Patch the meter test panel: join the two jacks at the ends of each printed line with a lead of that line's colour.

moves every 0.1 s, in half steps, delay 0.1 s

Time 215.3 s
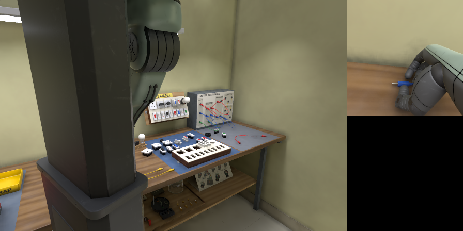C515 R354636522455589504478485596007t523538628i524574631m508552589r486548580e443566429

Ri500495500
Rt500501501i501495500
Rt500502501i501495500
Rt499502501i500495500
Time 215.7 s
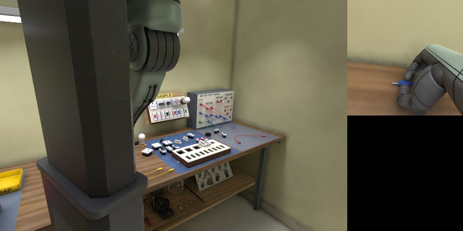C515 R353636522455589504478484596002t523539628i524569631m508552589r486548580e443566429

Rt499499501i500499500
Rt499501499i500498498m500500499r500500499
Rt500504498i501496497m500500496r500500496
Rt500506497i501494496
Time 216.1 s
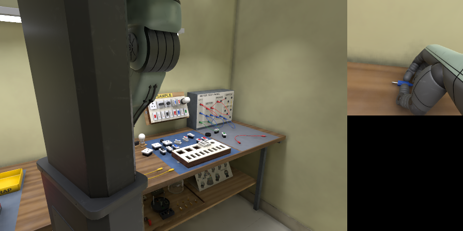C515 R353636522455589505478484596001t523540628i525567630m508552588r486548579e443566429

Ri501495497m500500496r500500496
Rt500507498i501494497m500500496r500500497
Ri501494498m500500496r500500497
Rm500500496r500501497
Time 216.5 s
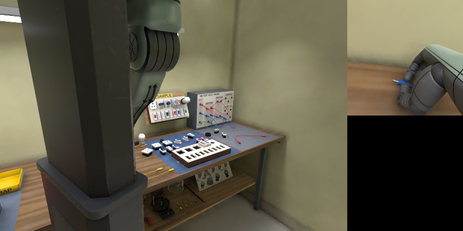C515 R353636522455589505478484596000t523541627i525567630m508553583r487548574e443566429

Rm500500496r500501497
R502502500
R504476500500500502500m500501497r500501497
R508444502502500506500
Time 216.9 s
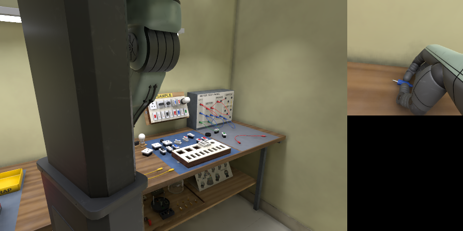C515 R354636522455589505478484596000t523541628i525567631m508553578r486549571e443566429

R516416505504500510500t500504498i501495498m500501498r500501498
R522406505505498512500t500505498i501495497r500501498
R528396509505498514500i501494497r500501499
R537388514505496516500t500506497
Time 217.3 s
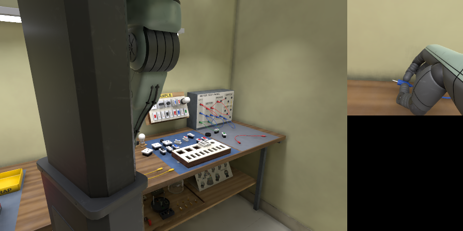C515 R357617523449586507479479596000t523541628i525567631m508554576r486551568e449572425

R543386520503494518500r500501500
R549388526503494518500t500508497i502492497
R555390532503492518500
R564394535501488518500
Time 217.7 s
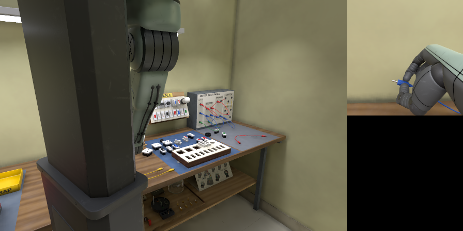C515 R368589528437577508479473594000t523541629i526566632m508554576r486552567e458575426

R568400541499486518500
R572404547499486516500
R576410549497484516500
R580412551495484516500
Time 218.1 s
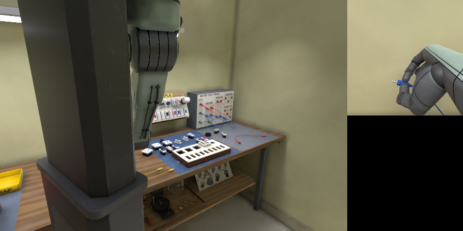C515 R381570536428570501473471592000t523541629i526566632m508554576r486552567e463572433

R580414551493484514500
R580412549491486512500t501507497i500493496
R574406543489490513500t501504498i500495497
R568400533486494511500i500496497m500500501r500499501
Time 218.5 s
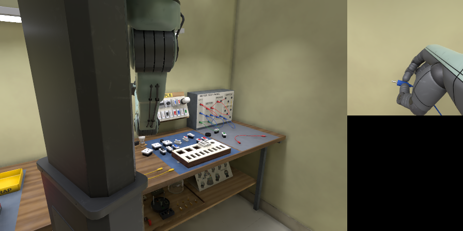C515 R399551546422561489466473590000t522541629i525566632m508554576r486552567e471563448

R554392510484500509500t501504498m500500502
R543390482484508505500r500499502
R540400452486510503500
R545420428490508498500t501505497i501495497
